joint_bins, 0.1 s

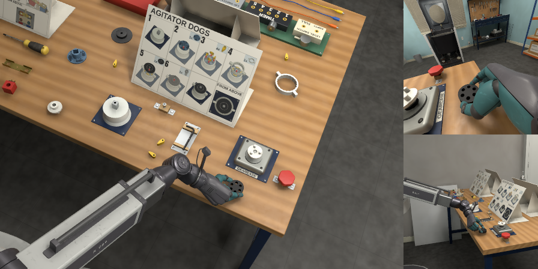R joints 5 71 72 117 56 -26, 676 -205 31, 69 -26 -67, -36 -93 0, 22, tips 15 19 122, 15 79 123, 7 33 77, -8 29 70, -16 30 60. Torso joints 617. Camera 64 -391 1377, 45 25 -86, 58 -81 7

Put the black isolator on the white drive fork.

130 134 126 132 124 116 18 128 128 128 128 128 128 128 128 127 128 128 127 128 128 128 128
